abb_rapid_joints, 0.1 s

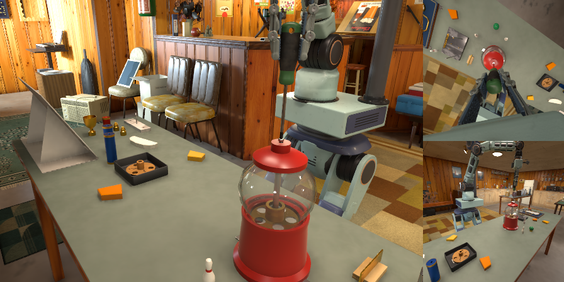R joints -10 24 35 74 -14 87 -7, 459 280 445, 0 0 -100, 76 -65 0, 30. Torso joints 379. Base. Camera 864 665 486, -51 -78 -36, -84 55 0
MoveAbsJ [-9.5,23.8,34.8,73.6,-13.6,86.6,-6.9], vmax, fine, tool0;
g_MoveTo 30.3;
Set_torso [379.0];
Set_base [0.0,0.0,0.0];

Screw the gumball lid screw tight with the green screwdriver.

MoveAbsJ [-12.8,23.3,29.8,73.8,-11.6,85.8,20.1], vmax, fine, tool0;
g_MoveTo 0.1;
Set_base [-0.1,0.0,0.0];
